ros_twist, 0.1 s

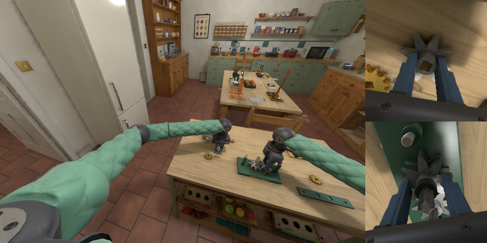R 712 -299 884, 0 0 -100, -100 -2 0, 41. L 797 -31 824, 0 0 -100, 20 -98 0, 25. Base. Camera 149 23 1499, 77 25 -58, 31 -95 -1

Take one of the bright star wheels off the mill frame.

right_twist: {linear: {x: -0.002, y: -0.003, z: -0.001}, angular: {x: 0.00, y: 0.00, z: 0.00}}
right_gripper: {position: 0.041}
left_twist: {linear: {x: 0.000, y: 0.000, z: 0.000}, angular: {x: 0.00, y: 0.00, z: 0.00}}
left_gripper: {position: 0.001}
cmd_vel: {linear: {x: 0.000, y: 0.000}, angular: {z: 0.00}}
